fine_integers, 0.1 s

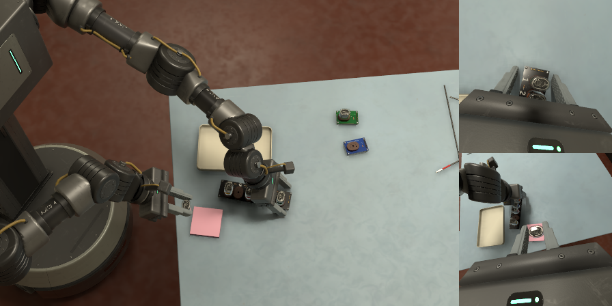R 637 18 195, 60 37 -71, 52 -85 0, 28. L 799 216 15, 49 17 -86, 33 -94 0, 68. Camera 1062 -454 1783, -23 36 -90, 86 51 -1
63665,1811,19479,-26250,-7402,-10847,2823,79924,21617,1546,-28987,-4957,-8101,6767

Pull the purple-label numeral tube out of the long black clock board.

63728,1790,19456,-26251,-7399,-10840,0,79406,21345,1620,-28990,-4957,-8100,6808
